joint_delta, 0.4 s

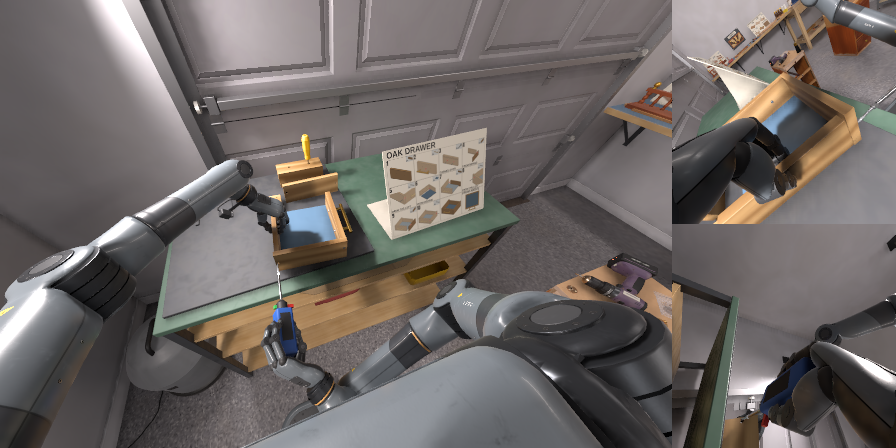R joints 26 28 -107 87 -96 -89 68, 328 38 49, 100 -7 1, 5 82 56, 36, tips 17 23 123, 26 73 125, 6 77 124, -15 69 121. L joints 69 24 -65 54 105 -68 -66, 634 4 72, -1 5 -100, 17 98 5, 8, tips 17 -33 123, 24 -58 125, 6 -57 124, -13 -56 121. Torso joints 721. Base. Camera 125 -26 634, 62 -22 -75, -33 -94 0

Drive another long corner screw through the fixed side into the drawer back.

R498498500494499499503485t506544481i497470490m500485495r500500500 L500502500504500501501492t505456475i498527486m500519489r501506497 B500500500
